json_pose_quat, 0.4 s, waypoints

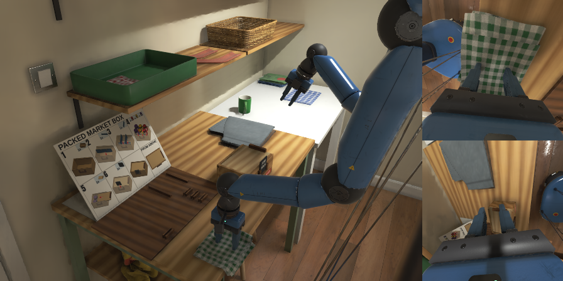R 462 -363 296, 40 0 -91, -91 0 -40, 30. L 426 212 15, 0 0 -100, 100 2 0, 50. Base. Camera 72 910 815, 45 -75 -48, -86 -51 0
{"right": {"position": [0.462, -0.363, 0.296], "rotation": [0.147, -0.694, 0.690, -0.145], "gripper": 0.030}, "left": {"position": [0.426, 0.212, 0.015], "rotation": [0.002, 0.701, 0.714, 0.001], "gripper": 0.050}, "base": [0.000, 0.000, 0.000]}

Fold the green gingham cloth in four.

{"right": {"position": [0.463, -0.363, 0.296], "rotation": [0.147, -0.694, 0.690, -0.144]}, "left": {"position": [0.425, 0.212, 0.013], "rotation": [0.002, 0.700, 0.714, 0.000]}}
